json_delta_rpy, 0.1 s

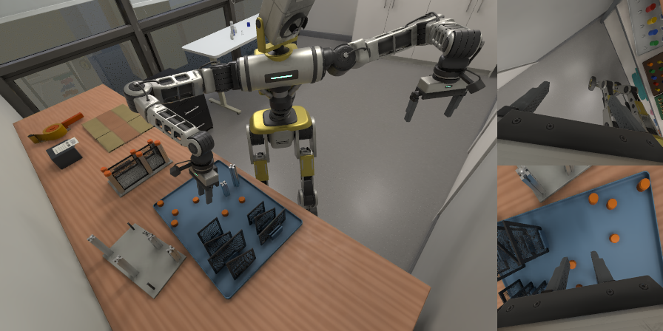R 419 -307 930, 14 -18 -97, -79 -61 0, 40. L 300 431 1069, 0 0 -100, 0 -100 0, 110. Base. Camera 923 -84 1551, -71 -8 -70, 2 99 -13

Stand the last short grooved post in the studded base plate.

{"right": {"position": {"x": -16.1, "y": 10.6, "z": -0.7}, "rotation": {"roll": 0.6, "pitch": 0.4, "yaw": -2.1}}}
